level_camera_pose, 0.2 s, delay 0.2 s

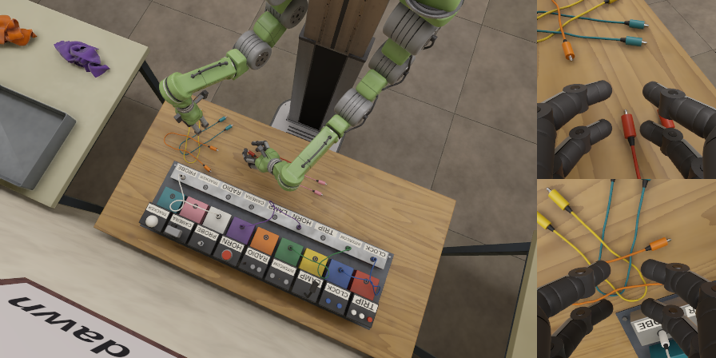R -274 1073 484, 0 100 0, 73 -1 -69, 23, tips 18 -20 147, 18 20 147, -18 20 146, -18 -20 147. L -66 1154 410, -55 59 59, 73 0 69, 24, tips 18 20 146, 18 -20 146, -18 -20 147, -18 20 146. Base. Camera 1237, 0 97 25, 100 0 0
R432768371500600500573499431023t500500500i500500500m500500500r500500500 L484789353445559559573500569024t500500500i500500500m500500500r500500500 B500500500

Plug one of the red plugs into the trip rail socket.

L486794354428547551558500582023
